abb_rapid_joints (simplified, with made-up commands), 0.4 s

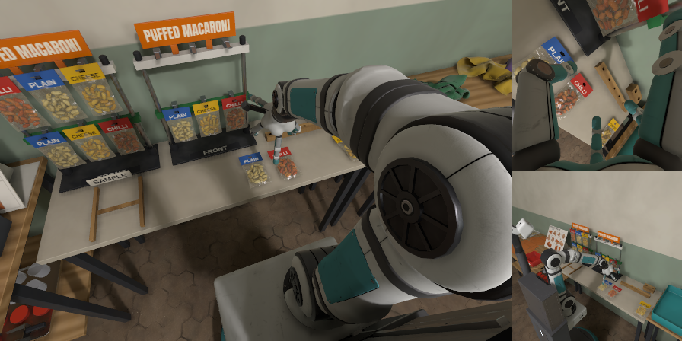R joints 10 -11 133 0 24 76, 531 -81 174, 56 -10 -83, 2 -99 13, 101, tips 0 -59 146, 113 -36 129, 35 47 147, -35 47 147, -111 -36 131. Torso joints 461. Base. Camera 11 162 680, 58 -20 -79, -33 -94 0
MoveAbsJ [9.9,-10.7,132.7,0.1,23.7,76.4], v10, fine, tool0;
g_MoveTo 101.4;
Set_thumb [0.0,-58.9,146.4];
Set_index [112.5,-36.4,129.2];
Set_middle [34.7,47.3,146.6];
Set_ring [-34.5,47.3,146.5];
Set_little [-111.3,-36.0,130.7];
Set_torso [461.4];
Set_base [0.0,0.0,0.0];

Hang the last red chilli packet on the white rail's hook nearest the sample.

MoveAbsJ [13.8,-2.7,126.7,-0.2,38.8,74.8], v200, fine, tool0;
g_MoveTo 102.3;
Set_thumb [0.0,-59.6,146.9];
Set_index [112.6,-36.3,129.2];
Set_middle [34.5,46.8,146.6];
Set_ring [-34.3,47.0,146.5];
Set_little [-113.3,-36.6,128.7];
Set_base [-0.1,0.1,0.0];
